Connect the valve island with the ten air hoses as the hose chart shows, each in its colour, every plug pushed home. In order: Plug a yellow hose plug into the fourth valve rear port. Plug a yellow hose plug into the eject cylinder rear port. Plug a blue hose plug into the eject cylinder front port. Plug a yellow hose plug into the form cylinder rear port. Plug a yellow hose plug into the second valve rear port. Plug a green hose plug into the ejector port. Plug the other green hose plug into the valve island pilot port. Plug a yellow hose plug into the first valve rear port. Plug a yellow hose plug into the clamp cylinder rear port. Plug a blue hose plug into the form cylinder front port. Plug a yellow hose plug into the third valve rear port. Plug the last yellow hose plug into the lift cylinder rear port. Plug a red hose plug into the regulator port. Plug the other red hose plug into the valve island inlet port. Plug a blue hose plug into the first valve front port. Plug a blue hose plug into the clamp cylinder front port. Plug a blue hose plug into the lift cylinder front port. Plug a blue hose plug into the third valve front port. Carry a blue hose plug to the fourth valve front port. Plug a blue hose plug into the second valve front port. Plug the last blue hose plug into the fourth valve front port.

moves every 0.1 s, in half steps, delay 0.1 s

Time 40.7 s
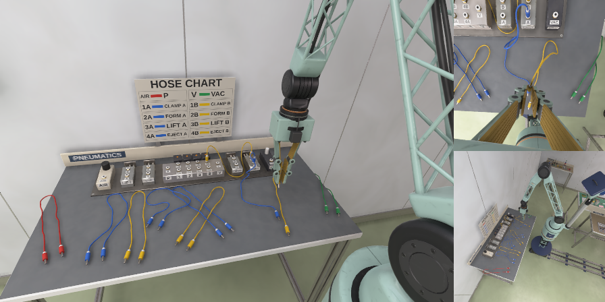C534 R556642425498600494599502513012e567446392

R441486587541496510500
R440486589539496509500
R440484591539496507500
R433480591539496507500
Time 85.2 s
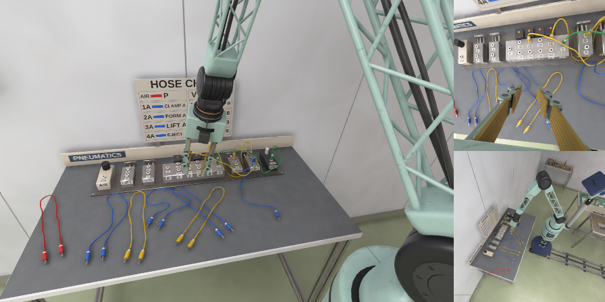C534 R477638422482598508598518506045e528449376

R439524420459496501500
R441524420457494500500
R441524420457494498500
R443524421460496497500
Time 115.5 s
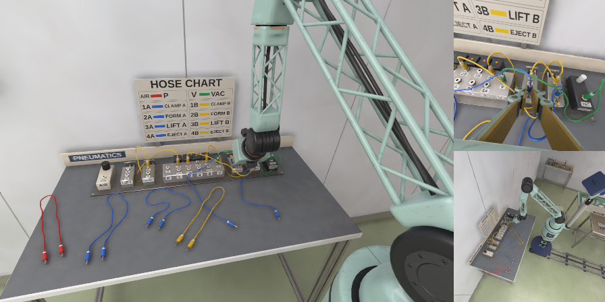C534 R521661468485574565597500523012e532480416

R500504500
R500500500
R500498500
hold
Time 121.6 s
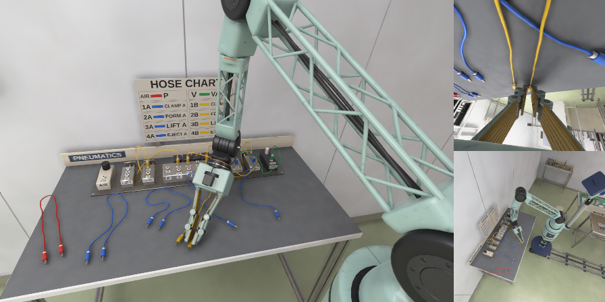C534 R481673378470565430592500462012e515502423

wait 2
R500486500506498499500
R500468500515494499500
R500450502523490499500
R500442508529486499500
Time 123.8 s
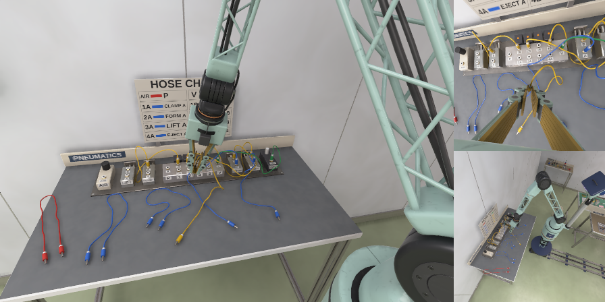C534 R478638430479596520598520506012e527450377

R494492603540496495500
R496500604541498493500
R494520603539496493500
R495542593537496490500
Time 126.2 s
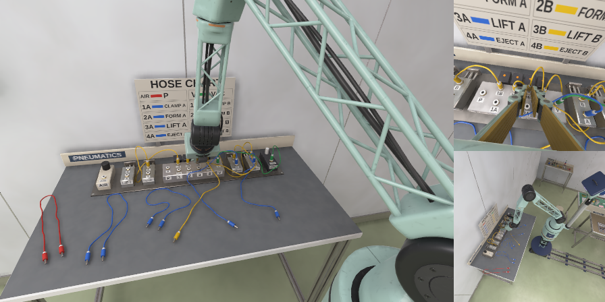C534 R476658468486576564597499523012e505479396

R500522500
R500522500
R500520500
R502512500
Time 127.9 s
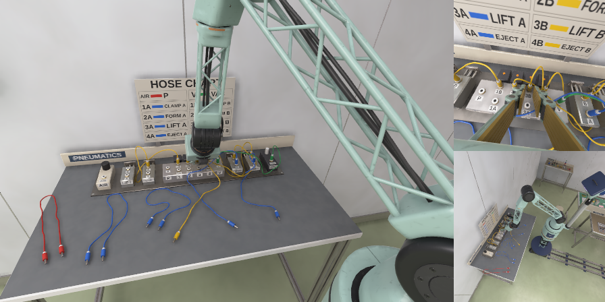C534 R476661468485576563597500523022e505481397

R507448469488504505500
R508428467479508511500
R507410469474512516500
R504398472471514518500
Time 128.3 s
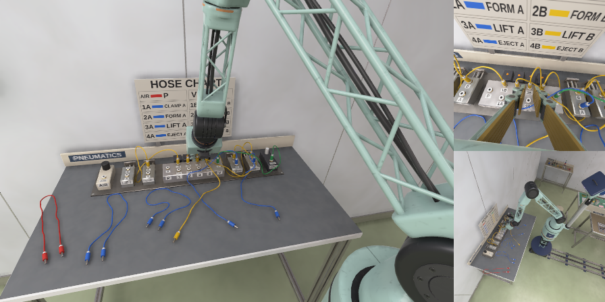C534 R477650463484580558598506520022e512469391

R500410463467514519500
R493442441464508514500
R492480422461504509500
R487510417459504507500
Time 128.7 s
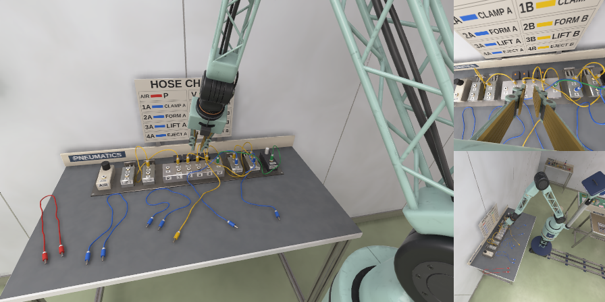C534 R478632453478588542598521507022e528451379

R486526421458504504523
R485530423458502504500
R488530421458502503500
R487530423456502502500
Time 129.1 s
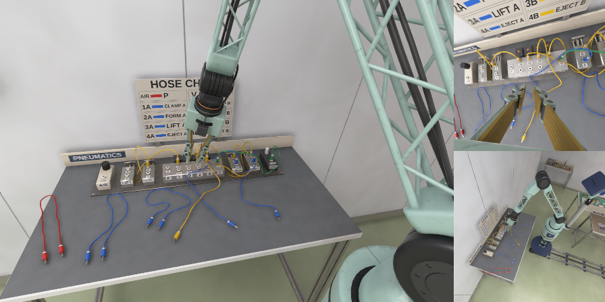C534 R475636436477596517597524497028e530450379

R487530425456502502500
R490530428456502502500
R490528428458502503500
R488528429458502503500
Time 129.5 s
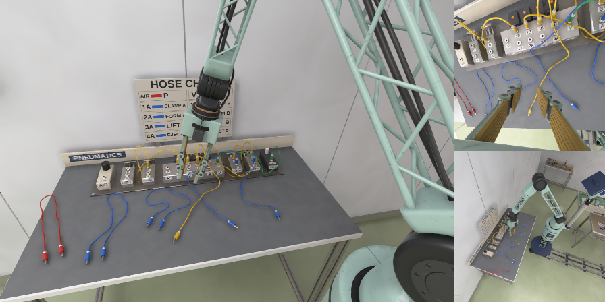C534 R473642419477597489597522488045e526456385

R490528430457504500500
R489530432457502500500
R491532434457502500500
R491534440457504498500
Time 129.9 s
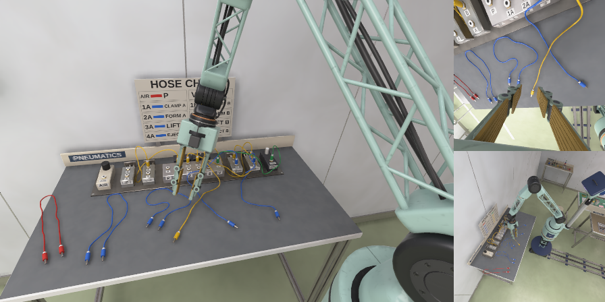C534 R471648404477590463597516480045e521466395

R492542447457504498500
R494550457459504499500
R497552470461504499500
R498544481469506499500
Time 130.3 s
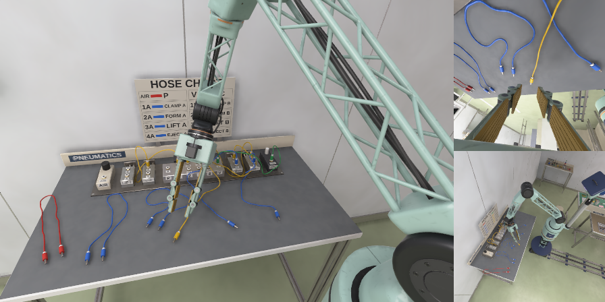C534 R469657392479577439596506474045e514483407

R500532492478506499500
R501520496487504501500
R500512500493502503500
R500504500
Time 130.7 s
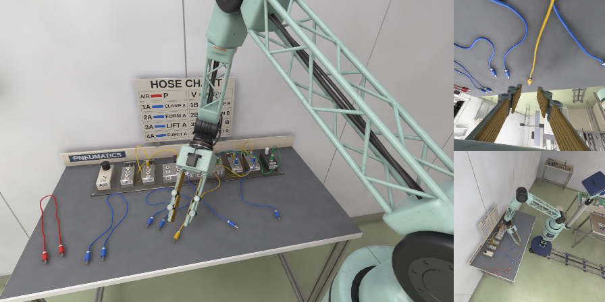C534 R469664390478565428596500471045e511498417

hold
hold
hold
R495516486500498498478
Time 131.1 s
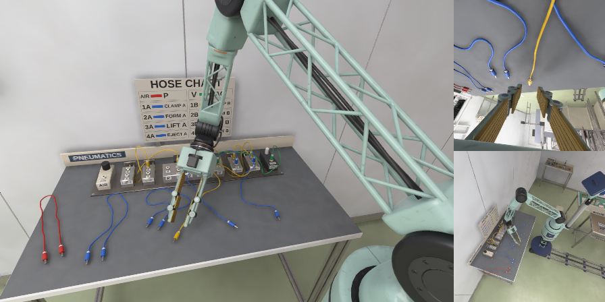C534 R469665390477564427596500471045e511500418

R492530473500496498500
R489536475500496500500
R495528486
R497520495
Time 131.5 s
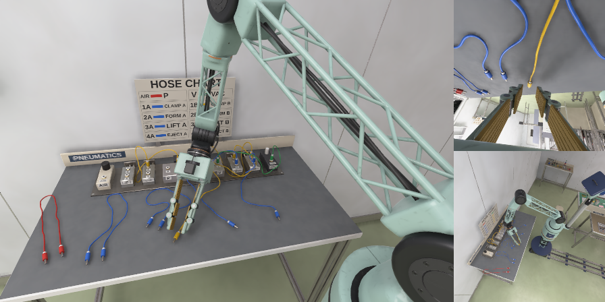C534 R468670386479564426596500473032e507504418

R499514498
hold
hold
hold
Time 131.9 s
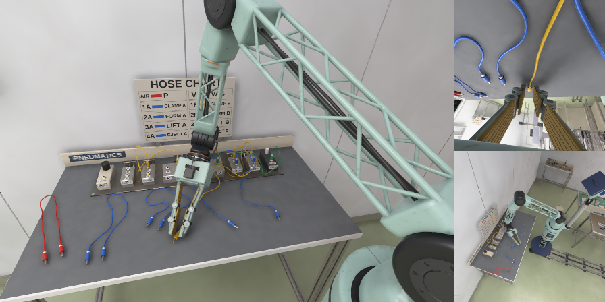C534 R467673385479564426596500473023e506506419

R500500502500500500477
hold
hold
hold
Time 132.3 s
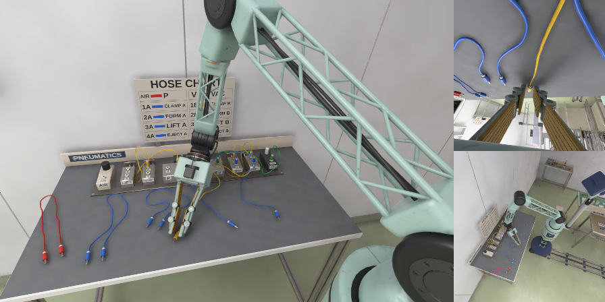C534 R467673385479564426596500473018e506506419

hold
hold
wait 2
R500482500508500502500
R500460500515500506500
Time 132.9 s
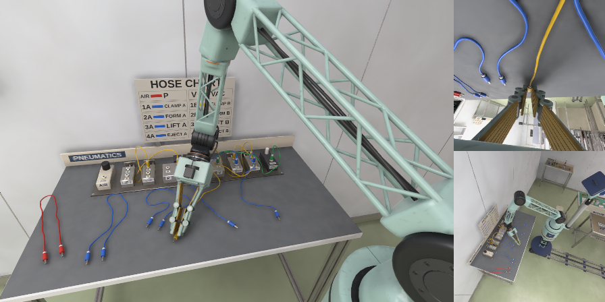C534 R467673385479564426596500473012e506506419

R499438504525500508500
R492430508531500509500
R486428515533498510500
R478434522535498510500
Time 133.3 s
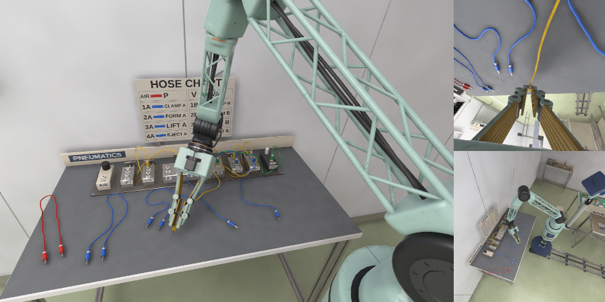C534 R467662386474574438596511473012e511487409

R470442530535496510500
R465448535535496508500
R457458543537496509500
R452466548537496509500
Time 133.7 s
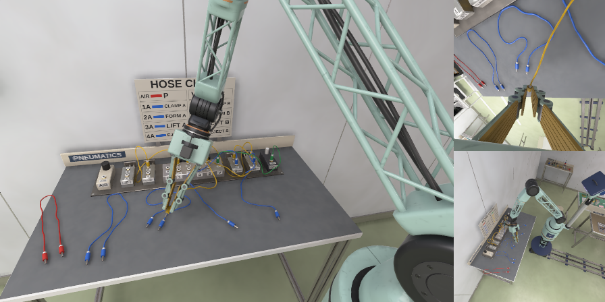C534 R461648392469585458595525480012e516467393

R448476554537496507500
R444482557537496507500
R440486562540496505500
R437488565540496503500
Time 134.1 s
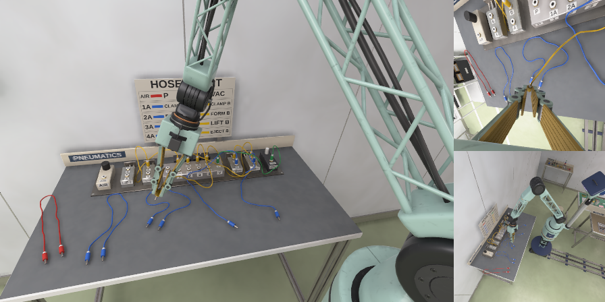C534 R449642404465592480594534492012e516460382

R435488565540496503500
R435488565541496501500
R435486567543496500500
R433484568542498497500
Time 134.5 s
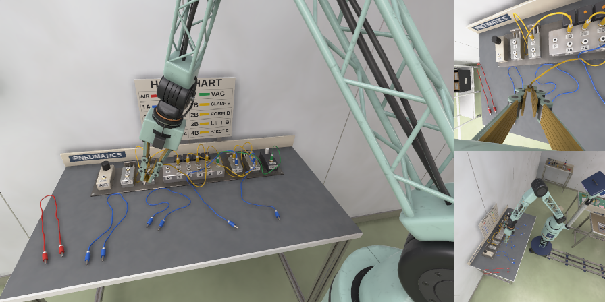C534 R436640418464593504593536506012e510459375

R430484572542500496500
R425482573540500495500
R418482577541500493500
R430500572540502489500
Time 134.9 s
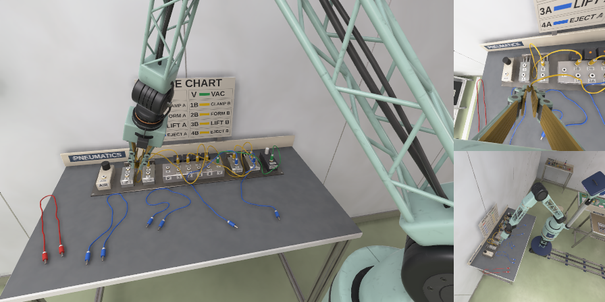C534 R421637433465589530593531518012e501462370

R413504580542500487500
R433540566539504482500
R449560550533504481500
R469570528529502480500
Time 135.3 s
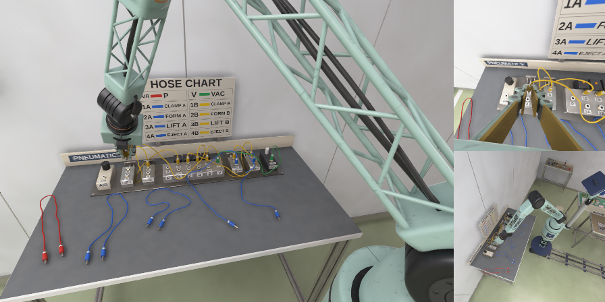C534 R407641448475582551596515523012e486475368

R487556513522502487500
R495536503512502493500
R498520500505500497500
R498514500
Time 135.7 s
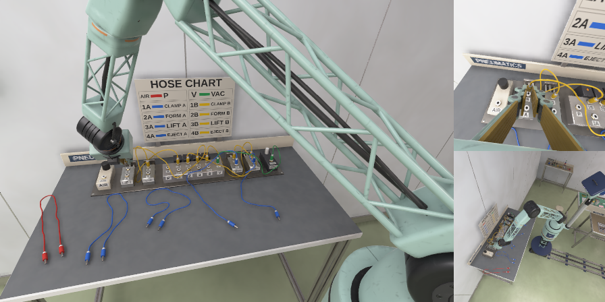C534 R403652451485576563597501522012e473490367

hold
hold
hold
R500510500
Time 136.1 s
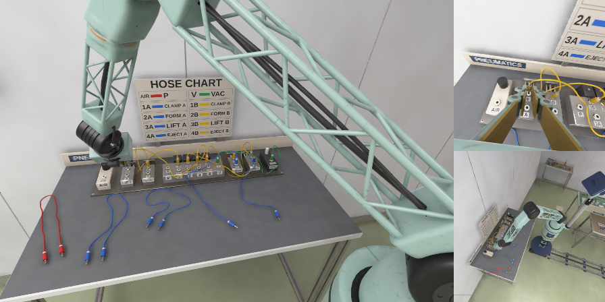C534 R403654451485576564597500523012e472491367

R500516500500498498500
R500520500
R500518500500500500500
hold
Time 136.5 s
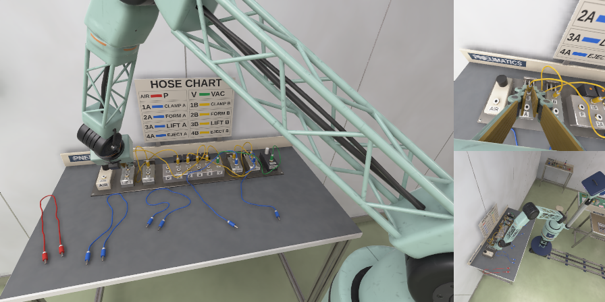C534 R403657451485576563597499523012e471493368

R500506500
hold
hold
R500510500
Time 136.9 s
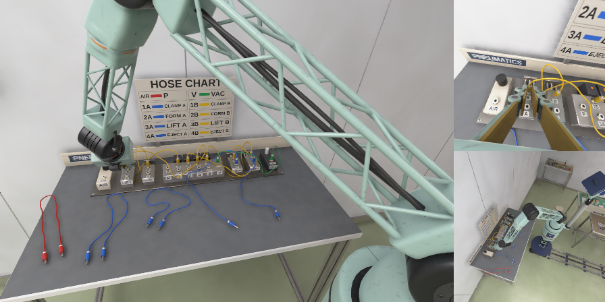C534 R403658451485576564597500523012e470494368

R500518500
R500522500
R500522500
R500522500
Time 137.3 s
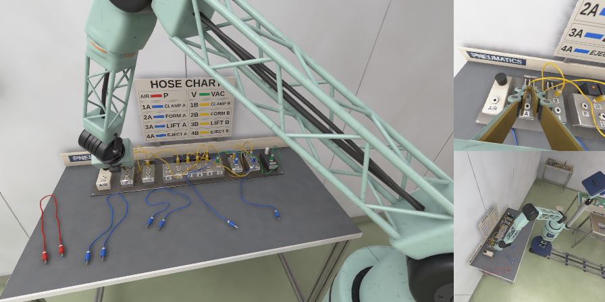C534 R403660451485575564597500523012e469495368

R500512500
R502506500
R502500500
hold
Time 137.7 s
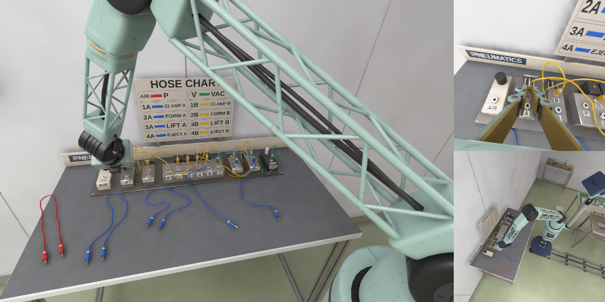C534 R403661451485576564597499523012e469496368

R500500500
hold
hold
R500500500500500500515
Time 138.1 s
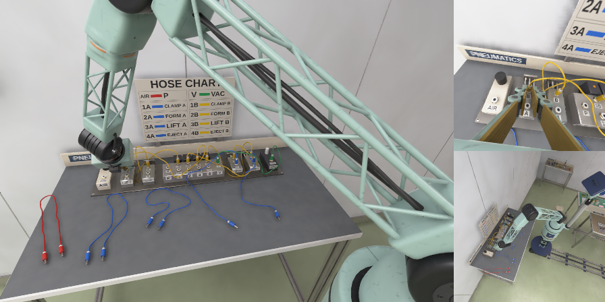C534 R403661451486576563597499523012e469496368

R500500500500500500509
hold
hold
hold
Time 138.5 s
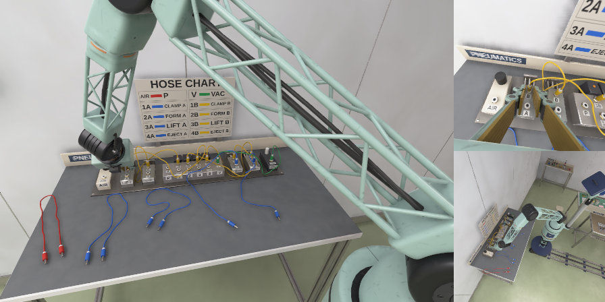C534 R403661451486576563597499523021e469496368

hold
R502490492500498502500
R505474479497496503500
R507458471489496510500
R505446470480496516500
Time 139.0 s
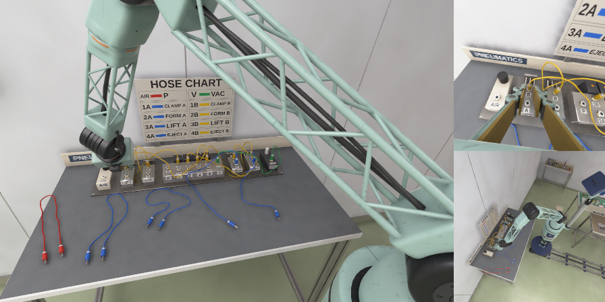C534 R403657448482577562597502525021e471493367

R506440475473496520500
R504432482468494523500
R503430486465494525500
R502428484465494525500
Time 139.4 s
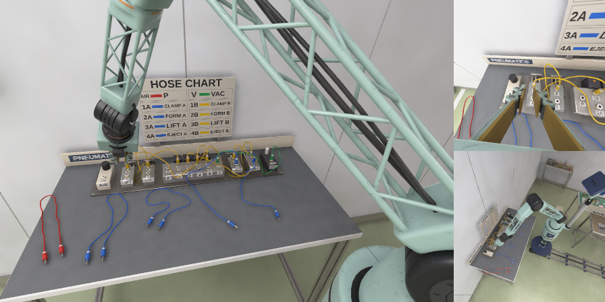C534 R404643443469583547594522525021e484477368

R494434472466492523500
R485452458465490518500
R474476445464488514524
R468502437461486509500
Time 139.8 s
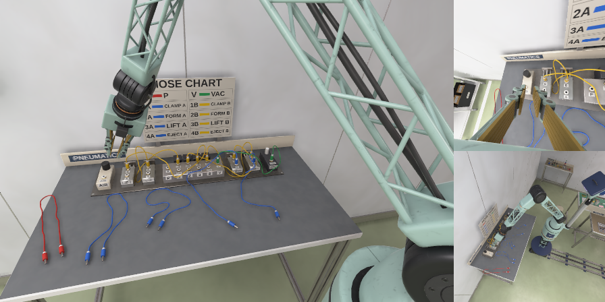C534 R402631436454586525589541522021e498466371

R466514436459484507500
R468520437460484505500
R466522434460484503500
R464522434461482501500
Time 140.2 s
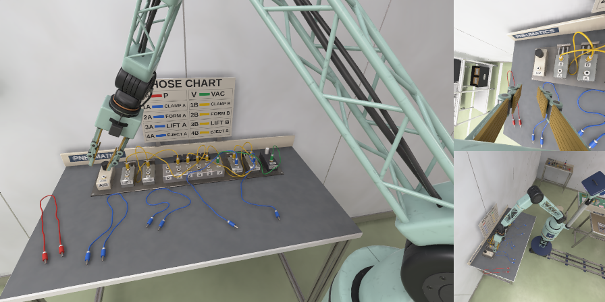C534 R395634421451587497585548519045e497470376

R464522434462480497500
R464522434464480496500
R464524434465480492500
R464524434467478490500
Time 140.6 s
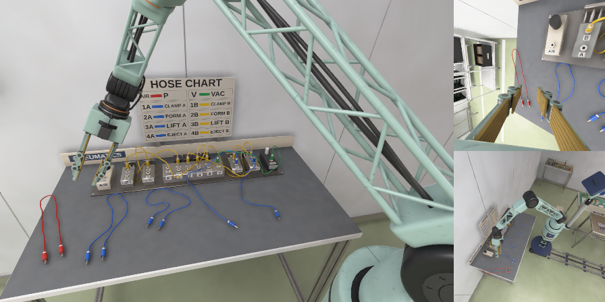C534 R388638407458585469586549517045e490481382

R465524432468478488500
R465524430471476485500
R465524432475474482500
R465526432478474480500
